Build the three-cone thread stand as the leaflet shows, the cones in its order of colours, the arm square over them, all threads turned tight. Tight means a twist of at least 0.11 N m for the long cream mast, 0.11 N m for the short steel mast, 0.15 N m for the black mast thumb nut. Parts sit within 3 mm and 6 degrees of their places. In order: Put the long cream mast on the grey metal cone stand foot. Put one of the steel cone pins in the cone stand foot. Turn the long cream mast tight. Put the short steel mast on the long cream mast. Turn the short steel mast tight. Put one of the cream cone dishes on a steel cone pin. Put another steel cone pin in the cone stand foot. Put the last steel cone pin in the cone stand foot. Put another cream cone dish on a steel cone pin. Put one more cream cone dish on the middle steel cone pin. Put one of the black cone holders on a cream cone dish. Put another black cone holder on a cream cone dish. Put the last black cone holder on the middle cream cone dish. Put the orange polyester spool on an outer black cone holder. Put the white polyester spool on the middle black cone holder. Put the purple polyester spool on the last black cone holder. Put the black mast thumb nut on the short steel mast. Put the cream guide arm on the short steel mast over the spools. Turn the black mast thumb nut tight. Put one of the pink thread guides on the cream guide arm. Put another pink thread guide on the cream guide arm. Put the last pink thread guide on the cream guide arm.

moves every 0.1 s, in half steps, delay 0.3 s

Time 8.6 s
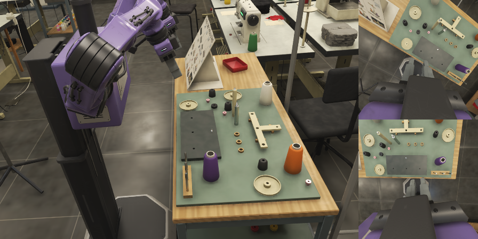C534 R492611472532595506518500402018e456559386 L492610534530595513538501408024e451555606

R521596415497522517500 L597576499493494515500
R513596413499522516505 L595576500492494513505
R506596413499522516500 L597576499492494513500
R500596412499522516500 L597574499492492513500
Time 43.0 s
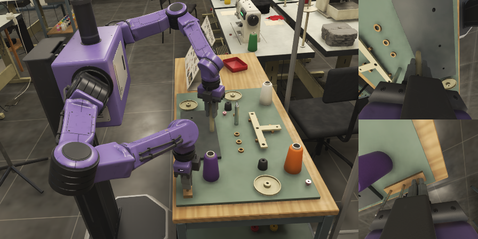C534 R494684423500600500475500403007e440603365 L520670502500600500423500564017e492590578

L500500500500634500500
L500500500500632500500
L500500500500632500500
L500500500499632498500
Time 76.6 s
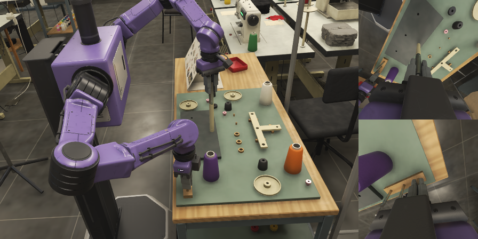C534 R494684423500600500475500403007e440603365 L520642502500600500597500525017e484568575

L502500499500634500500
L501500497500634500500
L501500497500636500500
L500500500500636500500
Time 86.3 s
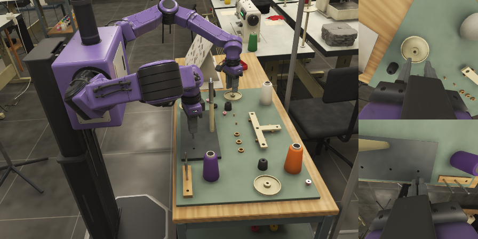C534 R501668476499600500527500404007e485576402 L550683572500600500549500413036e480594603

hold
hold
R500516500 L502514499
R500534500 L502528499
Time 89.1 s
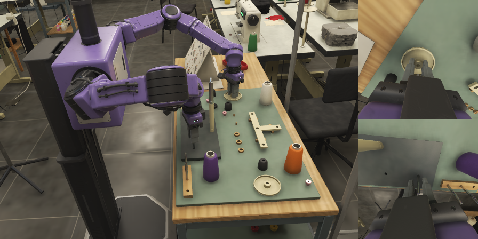C534 R501673476500600500527500404023e487578403 L552691574500600500551500414023e482599601

R480492376498524501500
R477510365498524501500
R474518365497522499500
R476518378498520501500
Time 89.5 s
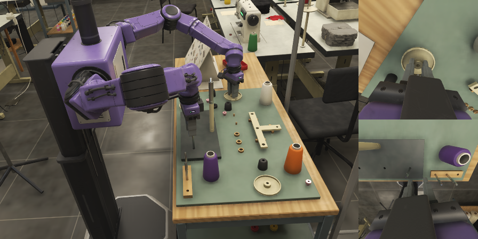C534 R498662461500600501516501401026e474575388 L551691574500600500551500414023e482599601

R479516403498516501500
R487512436498510501500
R493508469
R498504490
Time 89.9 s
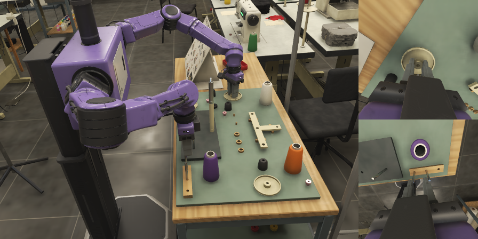C534 R494665440500600501504501400026e453585371 L551691574500600500551500414023e482599601

hold
hold
hold
hold
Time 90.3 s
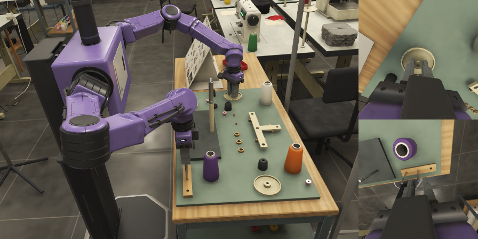C534 R494666436500600500502500400026e449589368 L551691574499600500551500414023e482599601

hold
R498516501
R498534501
R497556499
R500568500
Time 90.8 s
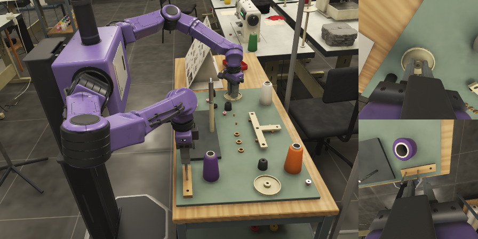C534 R494667436500600500502500400026e449589368 L551691574500600500551500414023e482599601

R500568500e526512506
R500560500
R500544500
R500530500
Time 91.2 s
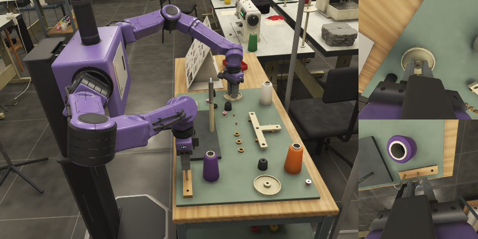C534 R493676436500600500502500400026e454589370 L551691574500600500551500414023e482599601

hold
hold
R500500500
R500500500500500500493
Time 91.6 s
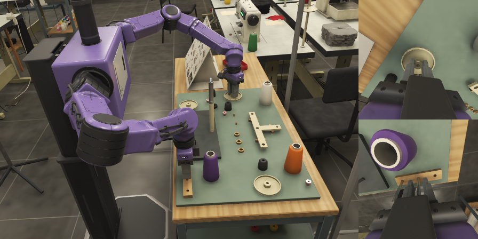C534 R493684436500600500502500400026e457591371 L552691574500600500551500414023e482599601

hold
hold
R500502500
R500502500500500500481
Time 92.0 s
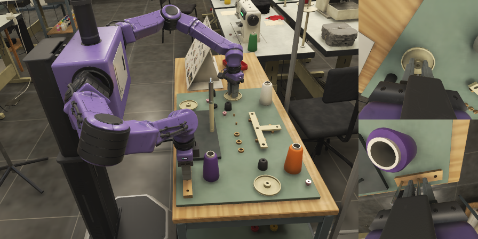C534 R494684436500600500502500400019e457591371 L552691574500600500551500414023e482599601

hold
hold
hold
hold
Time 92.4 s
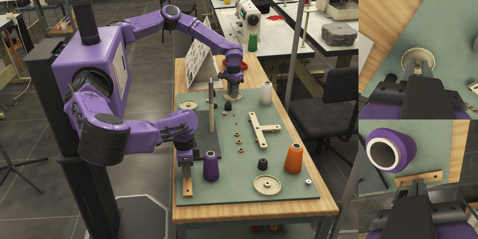C534 R494684436500600500502500400007e457591371 L551691574500600500551500414023e482599601

hold
R498476501
R500448500
R501410502
R505388504500498500500
R528388522500494500500
R554404546498490501500
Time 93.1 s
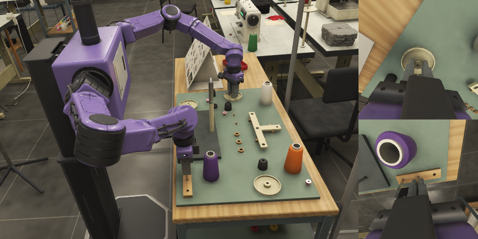C534 R494677436500600500502500400007e453590370 L552691574500600500551500414023e482599601

R573432574498488501500
R577454597500486500500
R564476617502486499500
R544492627502486499500
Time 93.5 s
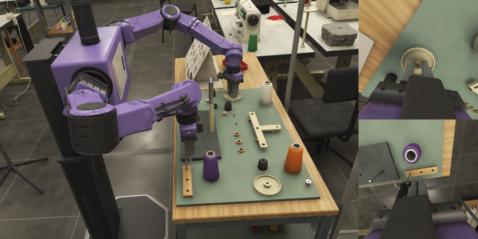C534 R501659442500600499506499400007e458579375 L551691574500600500551500414023e482599601

R517510634503486501500
R497522636503486501500
R477534632503488501500
R468538629502488499500
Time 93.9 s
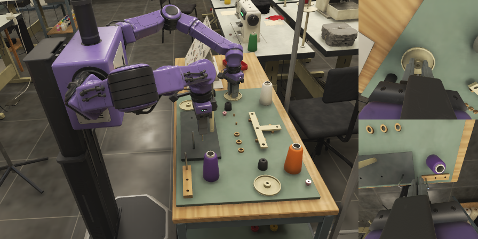C534 R510656464500600499515499401007e477571394 L552691574500600500551500414023e482599601

R463542625502488499500
R462542621502488499500
R467536600
R475526576503494501500
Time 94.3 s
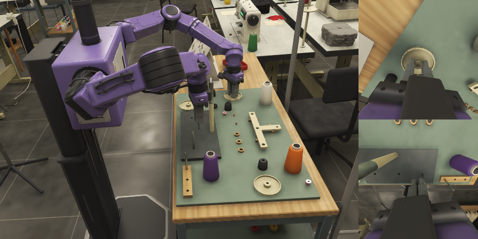C534 R505663487499600498523499403007e489572413 L551691574499600500551500414023e482599601

R486514544
hold
R499502503
hold
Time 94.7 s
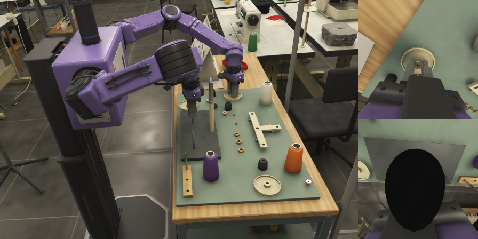C534 R500668502499600499527499404007e494576427 L552691574499600500551500414023e482599601

hold
R499516498
R499534498
R499552498
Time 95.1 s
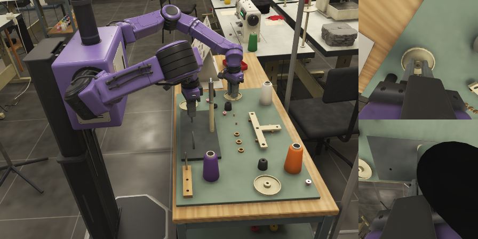C534 R500668502499600500527500404007e494576427 L551691574499600500551500414023e482599601

R502556499
R500548500
R500532500
R500520500
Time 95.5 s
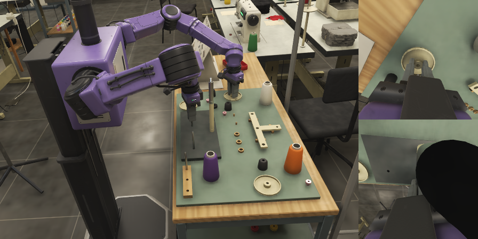C534 R500676502499600499527500404007e496580429 L551691574500600500551500414023e482599601

R500514500
R500514500
R500514500
R500514500
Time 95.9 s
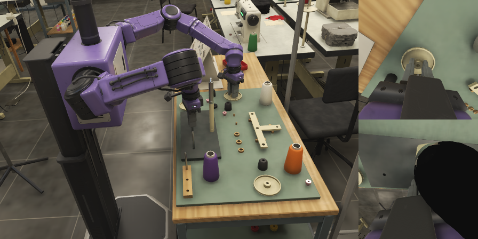C534 R500681502499600500527500404007e497583430 L552691574500600500551500414023e482599601

R500512500
hold
hold
hold
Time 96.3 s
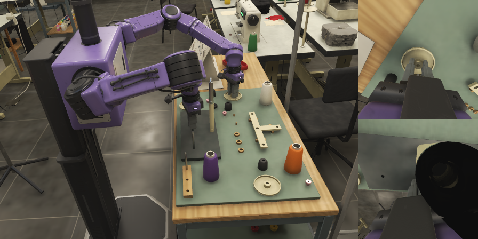C534 R500683502499600500527500404007e497584431 L552691574499600500551500414023e482599601

R500502500500500500516
hold
hold
hold
R499488498
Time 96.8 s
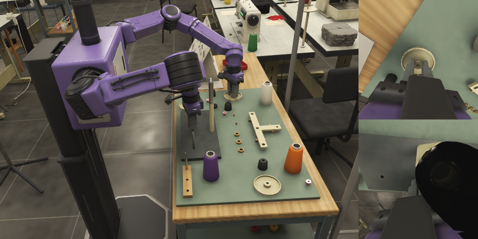C534 R500683502499600500527500404023e497585431 L552691574500600500551500414023e482599601

R499468498
R500436500
R500406500
R499388491
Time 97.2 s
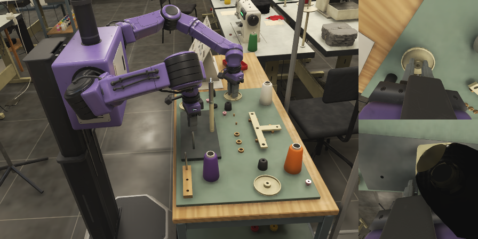C534 R500683502499600500527500404023e497583430 L552691574500600500551500414023e482599601

R496384473
R493410444500500500503
R489452410
R485492387
